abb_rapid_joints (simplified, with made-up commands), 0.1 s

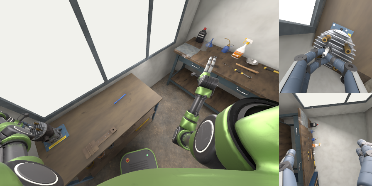R joints 40 10 121 0 -80 0, 547 -612 537, 77 -64 0, 0 0 100, 126, tips 0 -87 139, 12 86 140, -12 85 140. L joints 52 54 31 -2 -110 -4, 482 741 284, 17 20 -96, -64 -72 -26, 0, tips 0 6 143, 12 -10 147, -12 2 142. Torso joints 834. Base. Camera 103 -13 1029, 56 -13 -82, -22 -98 0
T_ROB_R: MoveAbsJ [40.3,9.7,120.9,0.3,-80.5,-0.3], v10, fine, tool0;
T_ROB_R: g_MoveTo 126.1;
T_ROB_R: Set_thumb [0.0,-86.9,138.9];
T_ROB_R: Set_index [11.5,85.6,139.6];
T_ROB_R: Set_middle [-11.5,85.4,139.9];
T_ROB_L: MoveAbsJ [52.1,54.2,30.8,-2.1,-109.5,-4.0], v10, fine, tool0;
T_ROB_L: g_MoveTo 0.0;
T_ROB_L: Set_thumb [0.0,5.9,142.9];
T_ROB_L: Set_index [11.5,-9.8,146.6];
T_ROB_L: Set_middle [-11.5,1.9,141.9];
Set_torso [833.8];
Set_base [0.0,0.0,0.0];

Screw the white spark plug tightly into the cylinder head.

T_ROB_R: MoveAbsJ [40.4,9.8,120.7,0.4,-80.4,-0.4], v10, fine, tool0;
T_ROB_R: g_MoveTo 125.6;
T_ROB_R: Set_thumb [0.0,-86.8,139.0];
T_ROB_R: Set_index [11.5,86.6,138.8];
T_ROB_R: Set_middle [-11.5,85.5,139.3];
T_ROB_L: MoveAbsJ [48.6,53.6,32.0,-22.2,-105.4,-33.8], v1000, fine, tool0;
T_ROB_L: Set_thumb [0.0,-16.0,130.0];
T_ROB_L: Set_index [11.5,16.2,132.7];
T_ROB_L: Set_middle [-11.5,13.0,135.6];
